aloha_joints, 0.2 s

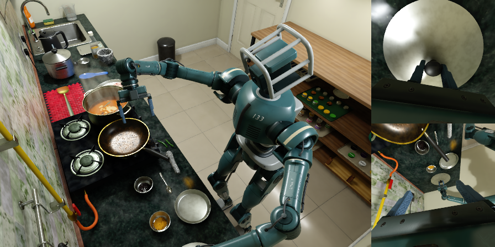R joints 101 39 -67 67 -67 98 134, 547 -191 1275, 7 55 -83, -99 11 -1, 110. L joints 84 42 -108 59 -82 69 108, 567 361 897, 0 0 -100, 100 3 0, 39. Torso joints 466. Base. Camera 725 537 1992, -33 -60 -72, -88 48 0
[1.465, 0.729, -1.881, 1.023, -1.432, 1.206, 1.883, 0.35, 1.763, 0.689, -1.176, 1.173, -1.161, 1.712, 2.336, 1.00, 0.466, 0.000, 0.000, 0.000]

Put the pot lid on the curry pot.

[1.466, 0.729, -1.881, 1.023, -1.431, 1.207, 1.883, 0.27, 1.764, 0.689, -1.176, 1.173, -1.161, 1.712, 2.336, 1.00, 0.466, 0.000, 0.000, 0.000]
